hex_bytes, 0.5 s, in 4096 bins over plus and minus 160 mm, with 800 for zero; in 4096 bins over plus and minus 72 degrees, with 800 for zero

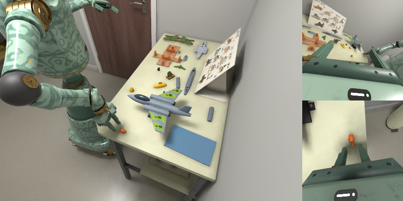R -191 715 460, 38 92 -11, -30 0 -95, 35. L -271 412 1142, 71 12 -70, -63 -35 -70, 110. Base. Camera 1540, -1 75 66, 100 2 0

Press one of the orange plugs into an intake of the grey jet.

7E98118E68068007F3C6F800800800800800800000800800800
